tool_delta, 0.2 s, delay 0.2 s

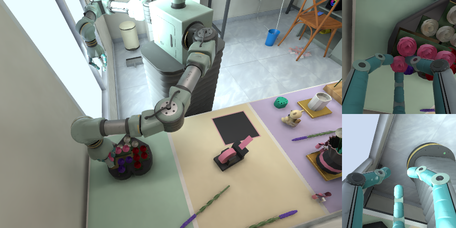R -468 642 899, 0 100 0, 99 0 16, 34, tips 0 -25 147, 22 13 146, -22 12 146. L -306 692 309, 0 100 0, 45 0 89, 24, tips 0 21 146, 17 -9 146, -17 -10 146. Base. Camera 791, -5 78 62, 100 6 0

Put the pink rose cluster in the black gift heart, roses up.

R500500500500500500501t500500500i500500500m500500500 L499499504499501499485t500492497i490506495m509505496 B500500500
